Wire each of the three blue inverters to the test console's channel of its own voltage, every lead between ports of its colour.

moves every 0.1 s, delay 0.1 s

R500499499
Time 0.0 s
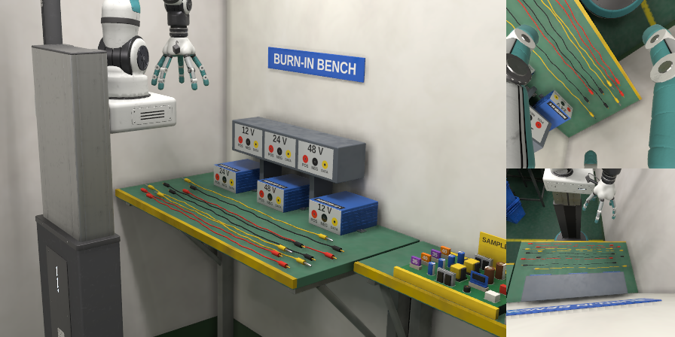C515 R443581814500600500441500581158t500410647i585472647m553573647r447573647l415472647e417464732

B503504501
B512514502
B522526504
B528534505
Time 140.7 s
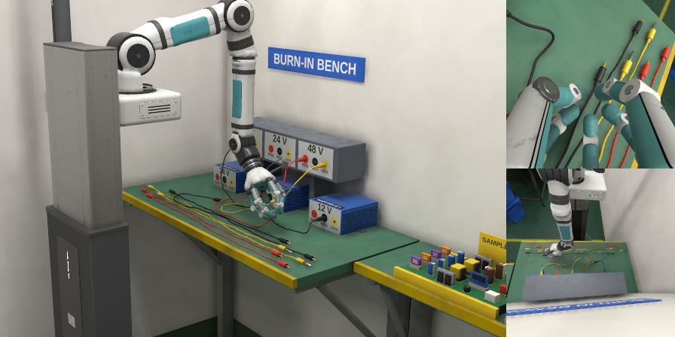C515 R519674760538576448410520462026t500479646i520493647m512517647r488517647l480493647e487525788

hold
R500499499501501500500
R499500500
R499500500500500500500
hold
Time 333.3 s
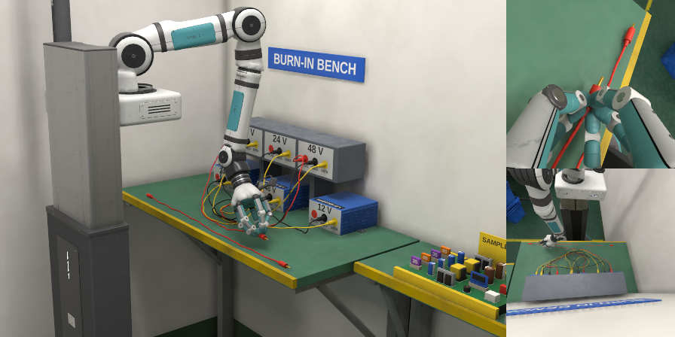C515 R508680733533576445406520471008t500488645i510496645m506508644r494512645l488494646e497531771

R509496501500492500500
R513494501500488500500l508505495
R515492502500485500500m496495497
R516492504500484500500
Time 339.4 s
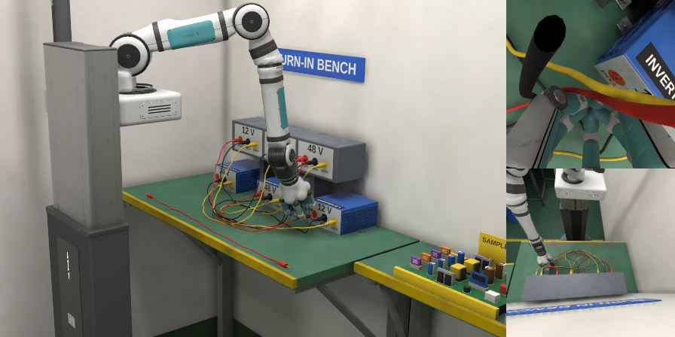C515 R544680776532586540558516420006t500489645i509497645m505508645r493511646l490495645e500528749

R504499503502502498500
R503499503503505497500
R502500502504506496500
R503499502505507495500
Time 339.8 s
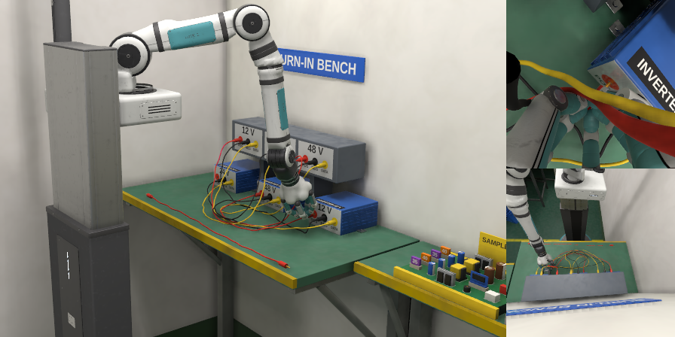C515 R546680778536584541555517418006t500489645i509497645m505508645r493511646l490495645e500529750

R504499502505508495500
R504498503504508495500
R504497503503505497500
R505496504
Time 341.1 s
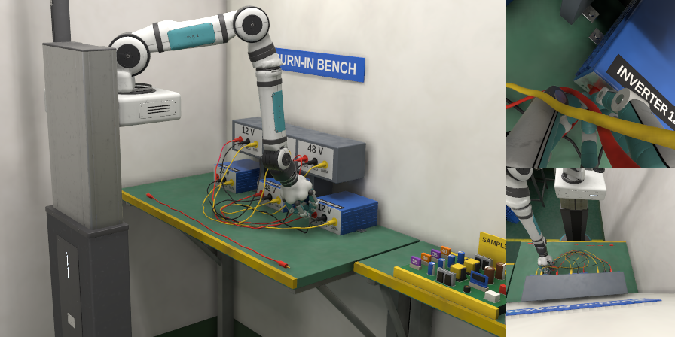C515 R549679780545579542545520413007t500490645i509498645m502507643r489512647l486495647e500530752

R503499502t500501499i497500497m502498499r507494495l508503495
R501500500t500494501i505498500m507505502r502500498l500500498
R498501499t500490502i510496502m510509504r499505500l494499500
R495501497t500490501m509509503r498506500l493499500
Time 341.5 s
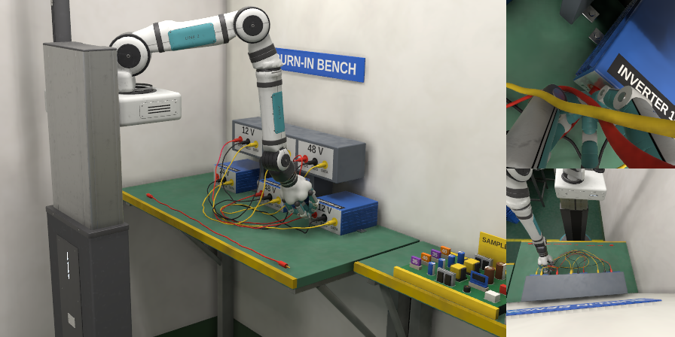C515 R549679780546578542546520413011t500487645i512496645m505509644r490512646l486494646e500531752

R492499494500500499500t500494501i508497502m505506502r497506501l493499501
R488494490500502499500r498503500l497500501
R484489485500505500500i502499500r499501500
R479488477500509500500
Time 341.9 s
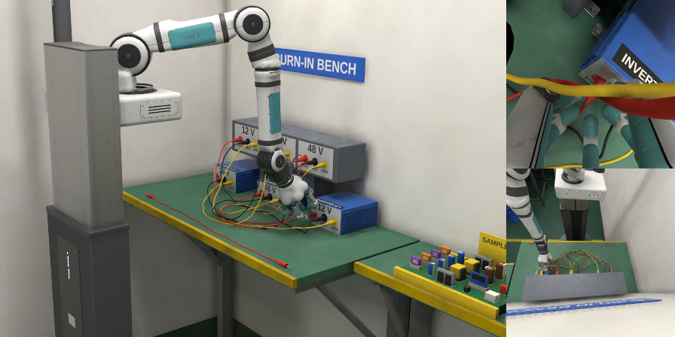C515 R546678776548577541544519412026t500479647i520494647m512517647r488518646l479494647e500530750

R475489471500513500500r500499500
R474491468500516500500
R476492468500518499500
R477494469500518500500
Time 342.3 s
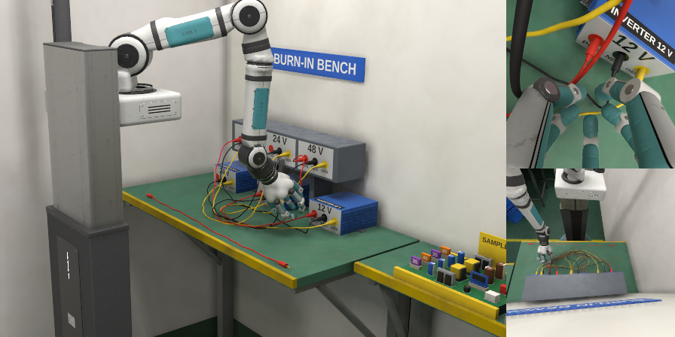C515 R535674763556577530525520405026t500479647i520493647m512517647r487517646l479494647e499524745

R479496471500518500500
R481496472500518500500
R482497473500518500500
R483497474499518499500
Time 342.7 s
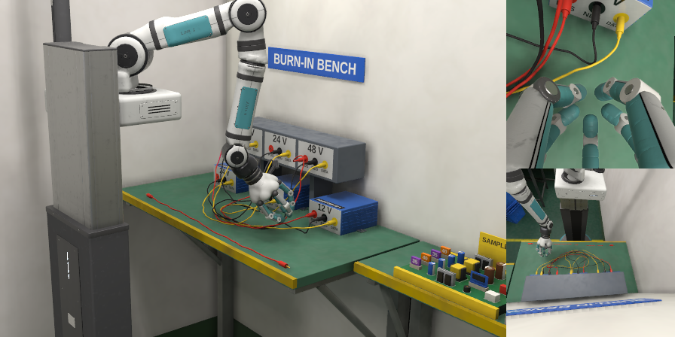C515 R527672750562577515498520402026t500479647i520493647m512517647r488517646l479494647e498522740

R484498474499518500500
R485499475500518500500
R487499477500518499500
R488499478499518500500
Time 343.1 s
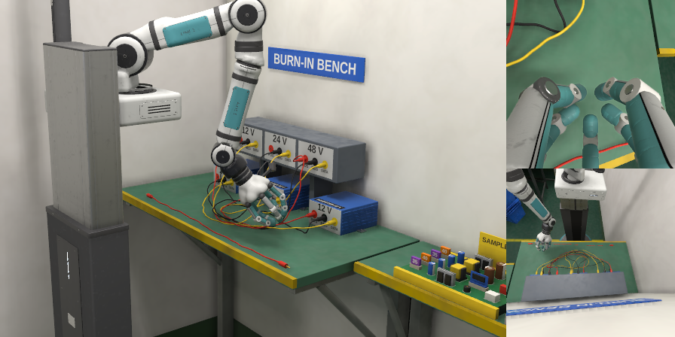C515 R520672738564577497471520406026t500479647i520493647m512517647r488517646l479494647e498523738

R490499479499518500500
R491500480500519500500
R492501481500519500500
R493501481500518500500
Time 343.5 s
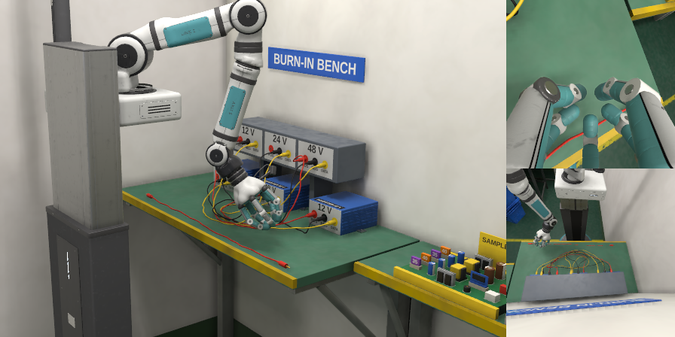C515 R516672728560577479446520418026t500479647i520493647m512517647r488517646l479494647e498524740

R495501482499518500500
R497501484499518500500
R498501485500518500500
R499502485500518500500
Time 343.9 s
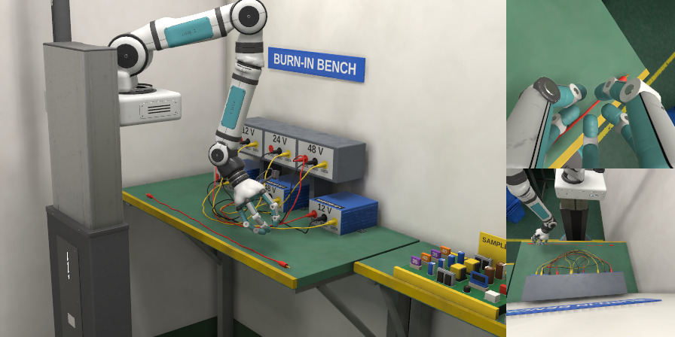C515 R514672720552577463426520436026t500479647i520493647m512517647r488517646l479494647e499524742

R500502486499518500500
R502502489499517500500
R503502491500515500500
R503502493500511500500
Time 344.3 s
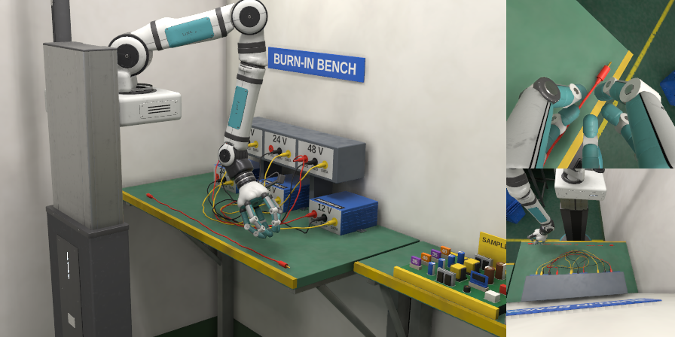C515 R515674714541577451412520457026t500479647i520493647m512517647r488517646l479494647e499524745

R502501496500508500500
hold
R500499499
hold
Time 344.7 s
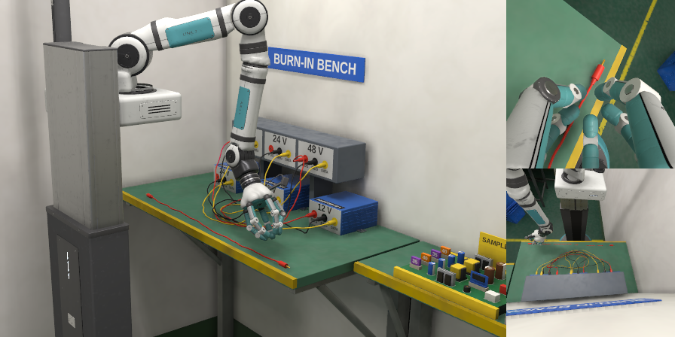C515 R516674713536577447408520466026t500479647i520493647m512517647r488517646l479494647e499525746

hold
R502500494
R504502488
R506505483
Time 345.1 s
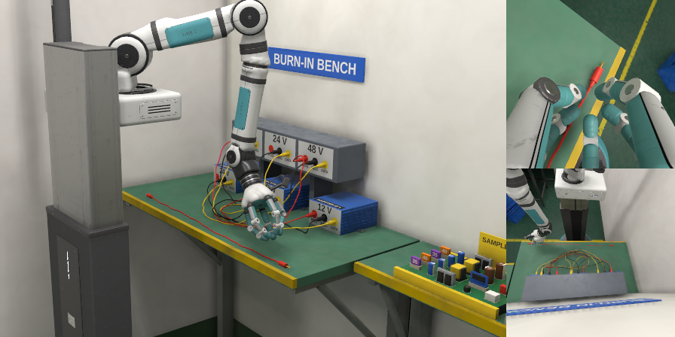C515 R516675711536577447408520466026t500479647i520493647m512517647r488517646l479494647e499525745

R509508480
R510514479
R508519481
R505520487
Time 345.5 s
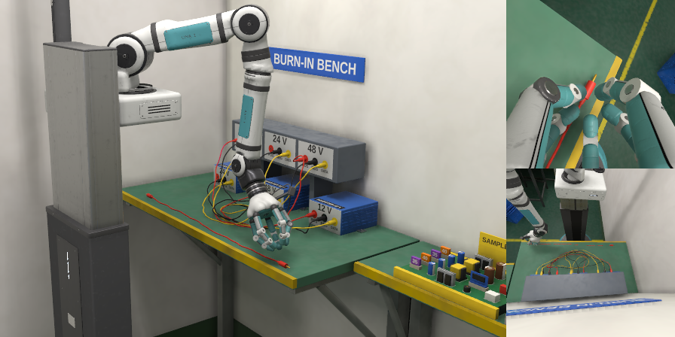C515 R520680702536577447408520466026t500479647i520493647m512517647r488517646l479494647e500529736

R502518493
R500514497
R499509499t500502500i499501500m499498500r501499500l502500500
R499504501t500505500i495502500m497496500r503496500l505501500
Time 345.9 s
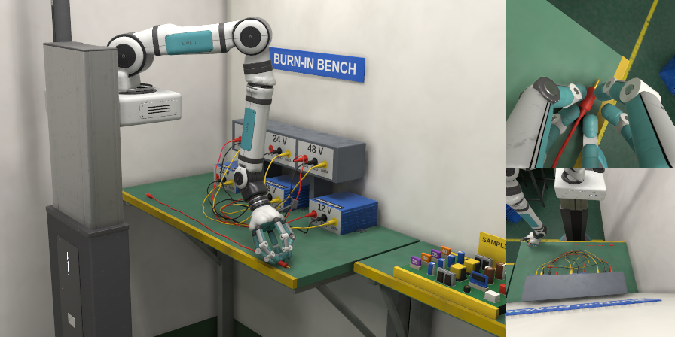C515 R522688699536577447408520466026t500479647i520493647m512517647r488517646l480494647e501537732

R498502501t500505500i492503500m497496500r505494500l505501500
R498502501t500506500i495501500m497496500r502497501l504502500
R498502501t500505500i495502500m497495500r499500500
Rt500501499i498501499m499498499r500498499l501502499
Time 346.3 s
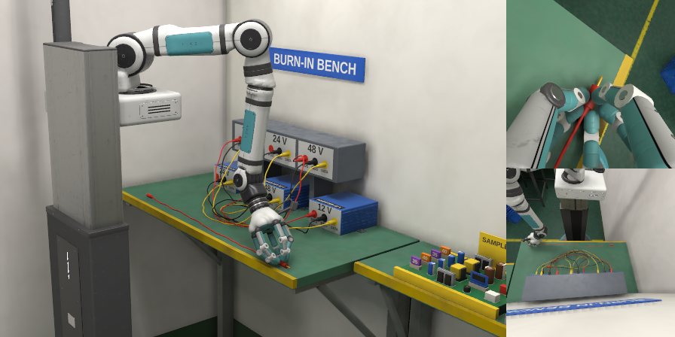C515 R521689700536577447408520466014t500485647i514495647m509513647r493513646l486493646e501539733

R499501501t500503497i494502496m497495496r502494497l504504497
R499498501t500503497i493502496m496495496r503493497l505504497
R499493500t500504498l505504497
R499488500l505504497
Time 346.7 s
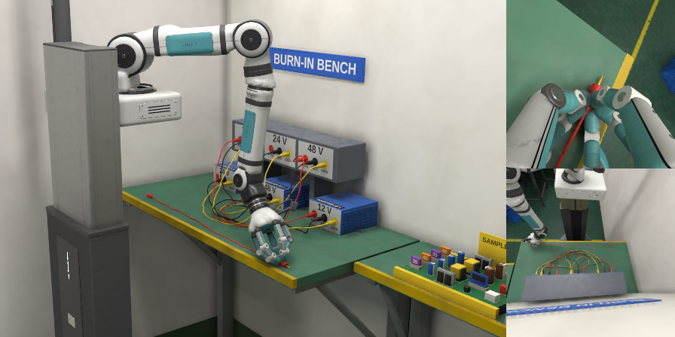C515 R521688700536577447408520466009t500488645i510496645m507509645r494512645l488494645e501539733

R499485500r502494497
R499483500
R499484500
R499490500
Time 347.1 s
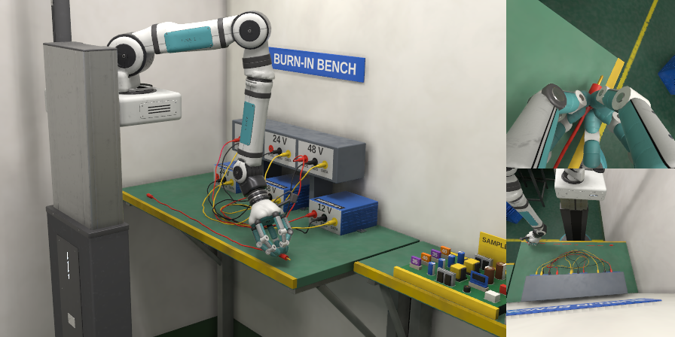C515 R521682700536577447408520466009t500488645i510497645m507509645r494512645l488494645e500533733

R499496500
hold
hold
R496491506499498499500t500504498i494502496m496495496r503492496l507504496
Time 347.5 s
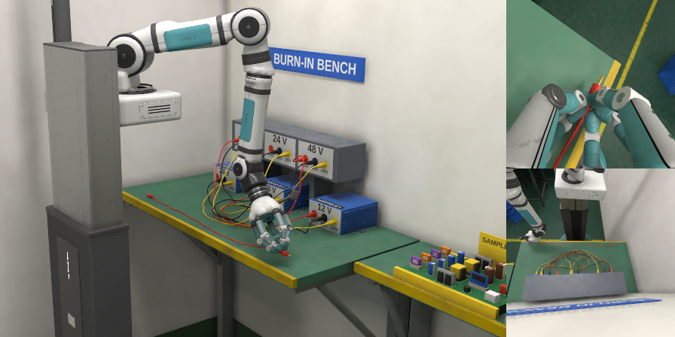C515 R521681700536577447408520466009t500488645i510497645m507509645r494512645l488494645e500531733

R492483515498496498500t500505498i493502496m496494496r504491496l508505496
R489477523497494498500r504491496
R488475529497493498500i493503496m496494496r504491495
R487475532498492498500t500505497m495494496l508505495
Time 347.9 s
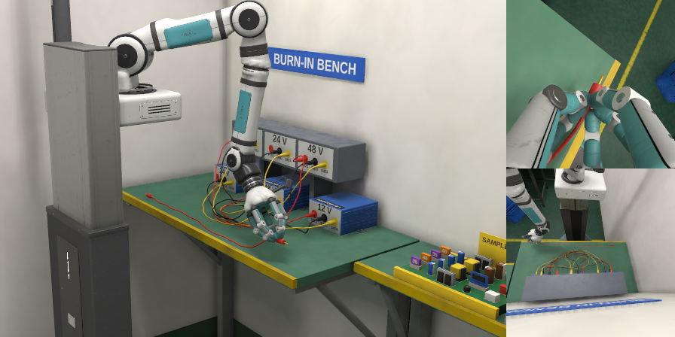C515 R518673708541574447411521459007t500489645i509497645m506508644r494511646l489494646e499526739

R487477534498490498500
R488479534498490498500
R488481535498490498500
R488483536498489498500
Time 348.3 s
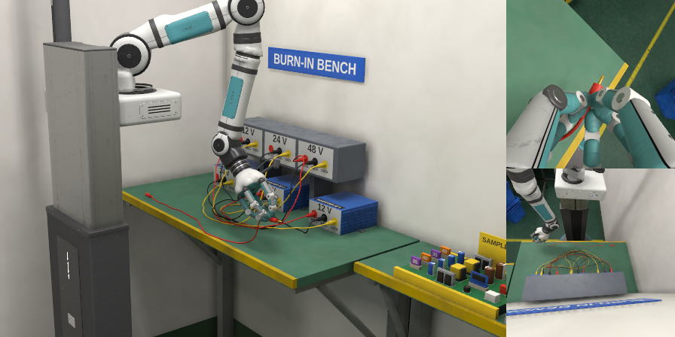C515 R514663723551571452419522446007t500489645i509497644m506508645r494511646l489494645e496518753

R488484537499489498500
R487485537499489499500
R487486537499488499500
R488488537499488498500
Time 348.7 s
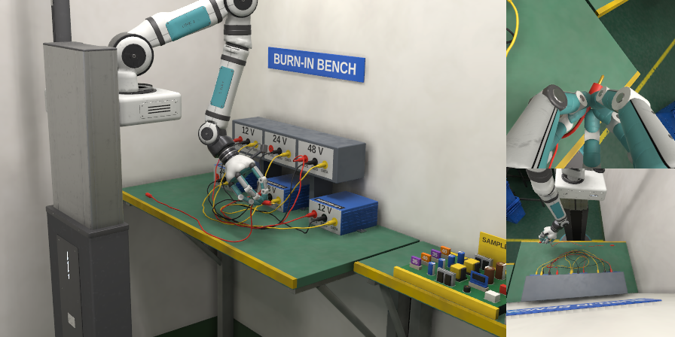C515 R509656741560569460430522432007t500489645i509497644m506508645r494511646l489494645e490514770

R488488537499488498500
R487489537500488499500
R487490537500488499500
R487491537500487499500
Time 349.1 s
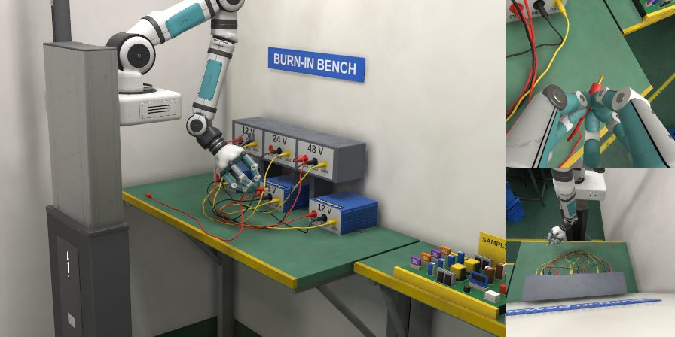C515 R503651758568567471444523420007t500489645i509497644m506508645r494511646l489494645e481510786

R487491538500487499500
R486492537500487500500
R486493537500486500500
R487493538500486499500
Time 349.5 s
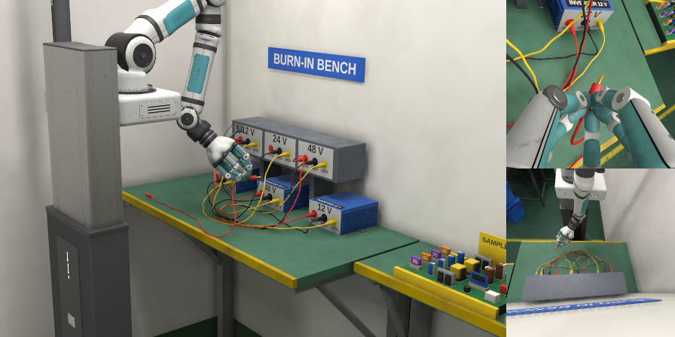C515 R497648776573566485461523411007t500489645i509497644m506508645r494511646l489494645e468507799

R487494538500486500500
R487495538501485500500
R489495537501484500500
R491495537500484501500
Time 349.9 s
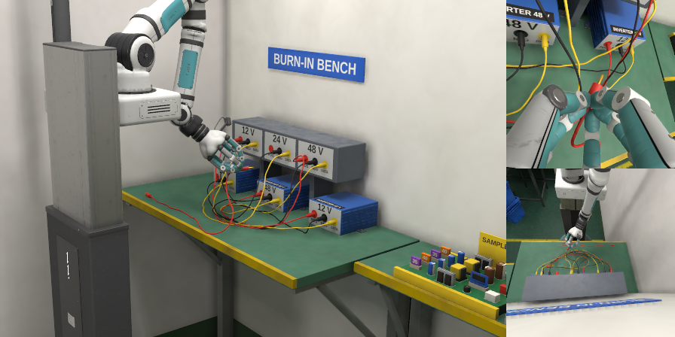C515 R492645794575566502483523404007t500489645i509497644m506508645r494511646l489494645e456504807

R493496538500484502500
R496496538500484502500
R500497536500484503500
R507496535500484504500
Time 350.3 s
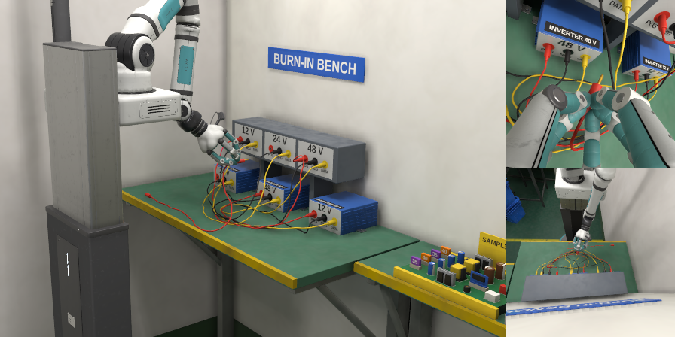C515 R489644812571568519506522403007t500489645i509497644m506508645r494511646l489494645e450501808

R515496533499485504500
R522496531498486505500
R526496530498487505500
R530495527498489505500
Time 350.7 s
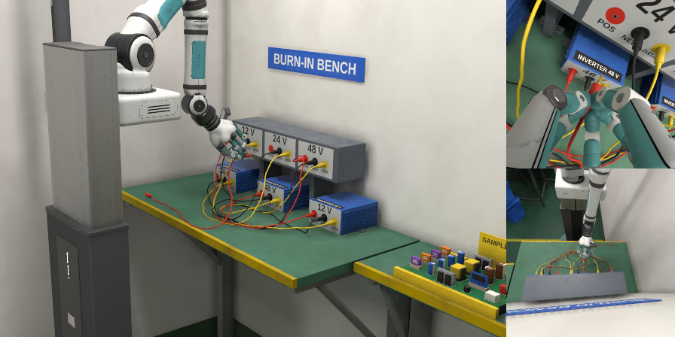C515 R496643827560573532526520406007t500489645i509497644m506508645r494511646l489494645e453496802

R531495523498492505500
R526496517498496504500
R519496512499498502500
R509497506500499501500
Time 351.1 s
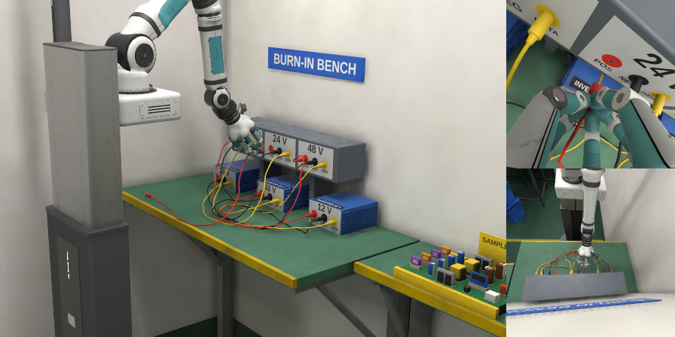C515 R508642837552578535534519408007t500489645i509497644m506508645r494511646l489494645e459494796

hold
hold
hold
R500499499
hold
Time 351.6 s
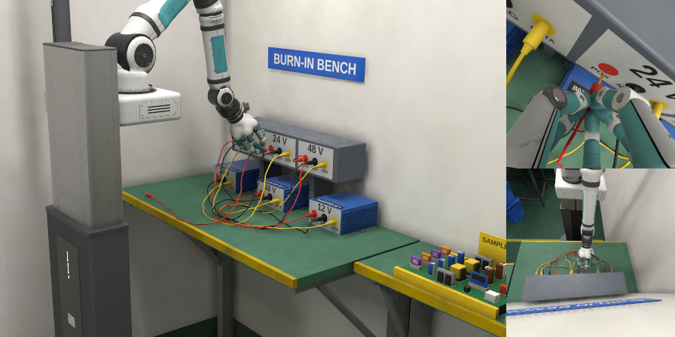C515 R510641838552578536534519408007t500489645i509497644m506508645r494511646l489494645e459494795

R500499498
hold
R501499498
hold
hold
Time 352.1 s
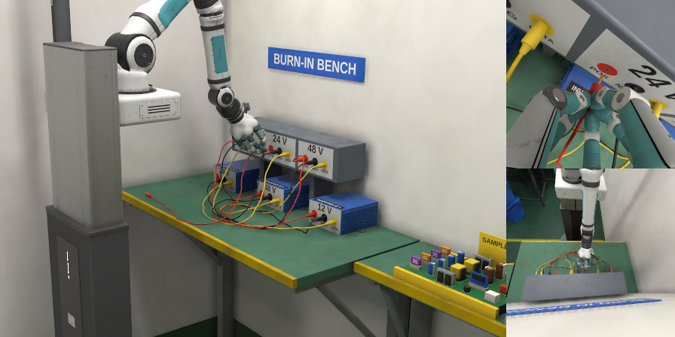C515 R510641838552578536534519408007t500489645i509497644m506508645r494511646l489494645e459494795

hold
R500498499
R501497500501501499500
R502497500
R502498500
R502498500
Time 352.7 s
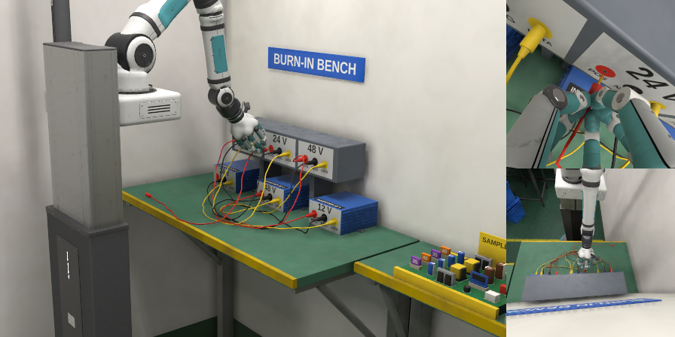C515 R511641839553577536534520408007t500489645i509497644m506508645r494511646l489494645e459494795

R503499500
R505499502
R506500503
R506499504
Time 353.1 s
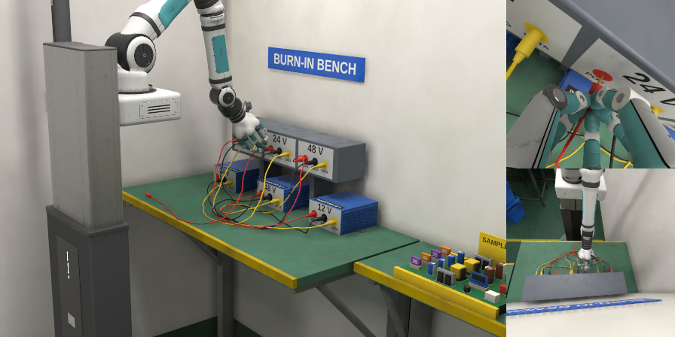C515 R512640840553577536534520408007t500489645i509497644m506508645r494511646l489494645e460494795

R507498504
R506497503i493502496
R506496503
R507496504m496494496
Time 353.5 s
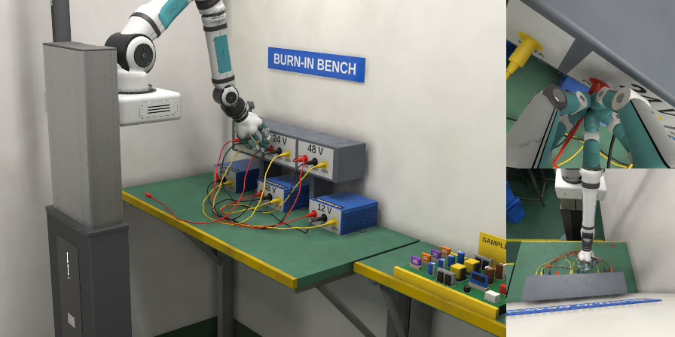C515 R514640841552577535534519408006t500489645i509497644m506508645r494511646l489495645e460495795

R508497504
Rt500502499i496501498m498496498r503494497l506503497
R500499499500500500500
Rm498496498
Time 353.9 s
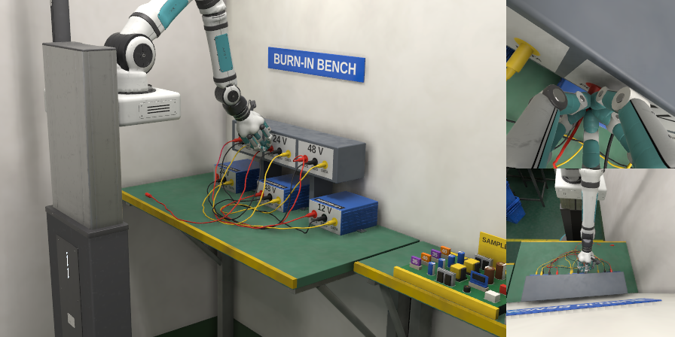C515 R516640842552578535534519408007t500489645i509497644m505509645r493511646l487495646e460495795

Ri495502497r504493495l507503496
Rt500504498i494502496m496495496r504492495l508504495
Rt500505498i493502496m496494496r505491495l509504495
Rt500503498i494502497m497495497r504492496l507503496
R503498500501500499500t500500499i499500500m500499500r501496499l503502499
R506497502502500499500t500497502i504499502m502503502r498500501l498500501
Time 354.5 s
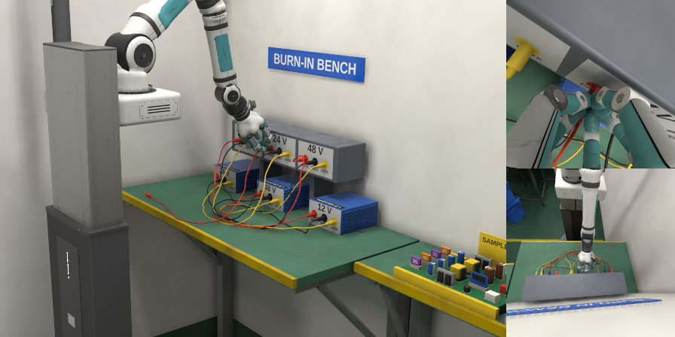C515 R515640842552578535534519408007t500489645i509497645m506508645r494511646l488495646e460495795

R508496503t500497501i503500501m501502501r499499500l499501500
R509496504t500501499i498501498m498498498r503495497l505502497
R508497504501500498500t500505497i493502496m496494496r506492494l510503495
R507498504501500498500
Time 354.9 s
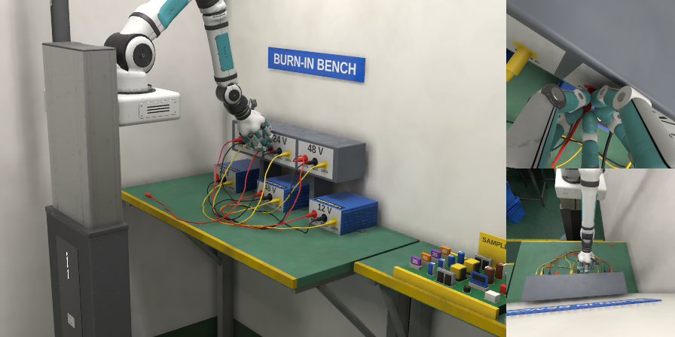C515 R516639842552578536534520408013t500487646i511497645m507510646r489513648l483495647e461494794

Rt500503499i496501498m499496498r507492495l510502495
Rt500501500i499500500m501498500r506494497l508501497
hold
R506498503t500499500i499500500m502499500r505495497l506501497
R504500502t500496501i504499501m504503501r502499498l503500498
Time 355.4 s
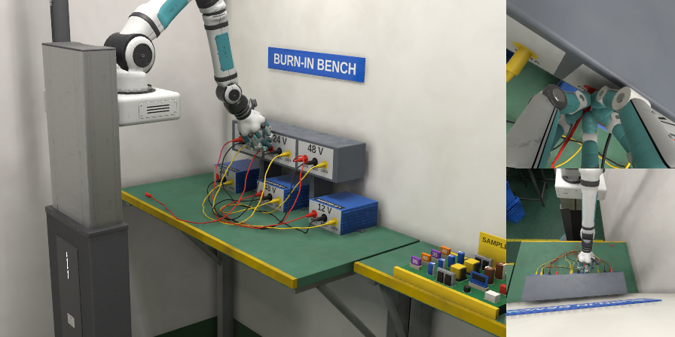C515 R516639842552578535534519408010t500488645i510497645m505509645r489513648l483495648e460494794

R502501500t500492501i508497501m506507501r499503498l498499499
R500501498t500492501i509497501m506507501r498504499l497498499
R497501496i511496502r498504500
R494500495i512496503l497499500
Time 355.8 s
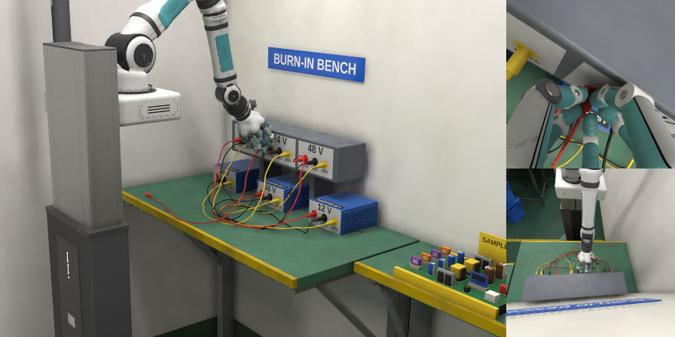C515 R516639842553577536534520408023t500480647i513496644m510515646r488516646l482494646e461495795

R490495494500499500500i511497503
R485489493500496500500i508498502
R477487493501492500500i500500501l500500501
R469489495501488500500i497501500
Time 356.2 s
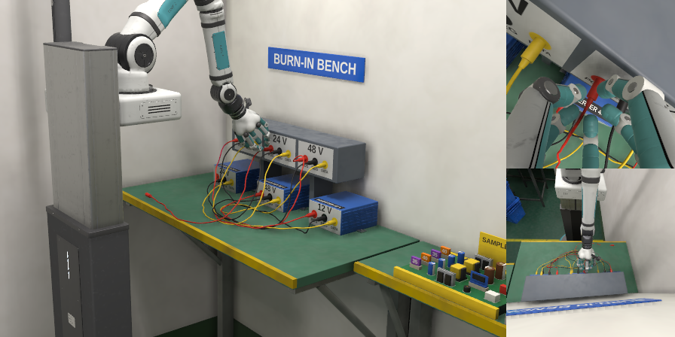C515 R511637840551577538538520410026t500479647i524492647m512517646r488517647l479493646e459492794

R464494497500484500500i496501499l501500500
R462498498500482500500
R462502499500482500500
R463504500500482500500
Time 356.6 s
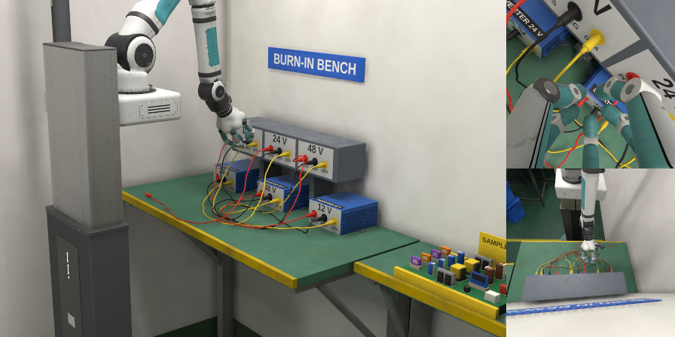C515 R494635840541576550559520421027t500479647i521493647m512517646r488517647l480493647e454488791

R464507500500482500500
R464509499500482501500
R464510500500482501500
R464512500501482500500
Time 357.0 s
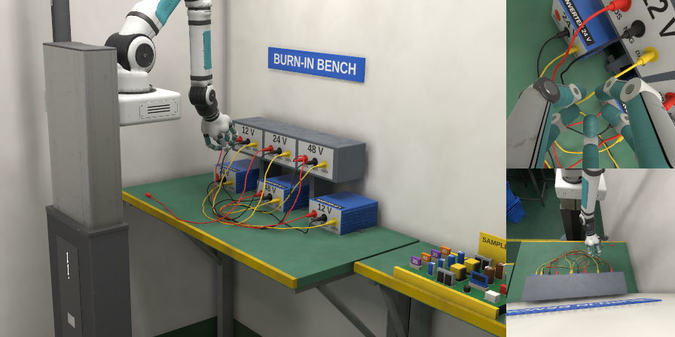C515 R478638841526577559578520440027t500479647i521493646m512517646r488517647l480493647e454489793

R465513501501482500500
R465515501500482500500
R465516500500482500500
R465517500500482501500
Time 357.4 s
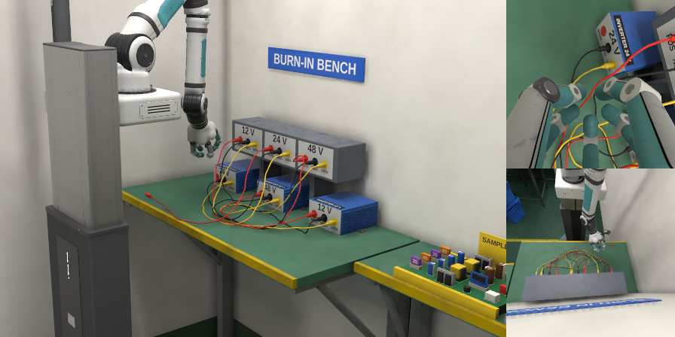C515 R461645842509577564591519464027t500479647i521493646m512517646r487517647l480493647e454494799

R465519501500482501500
R465520501501482500500
R466521501501482500500
R466523500500482500500
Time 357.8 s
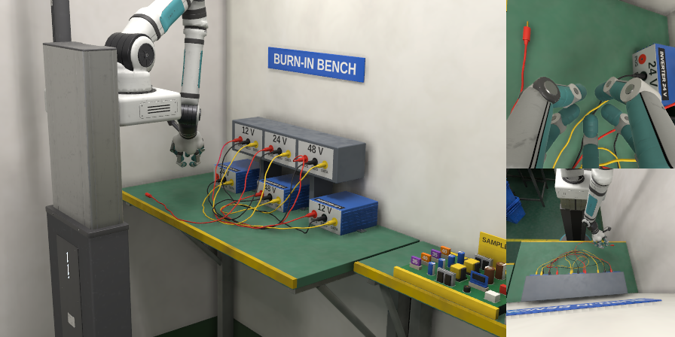C515 R445654843492576564598519490027t500479647i521493646m512517646r487517647l480493647e455503807

R466525501500482500500
R465526501500482501500
R467526500500483501500
R470525500500484500500
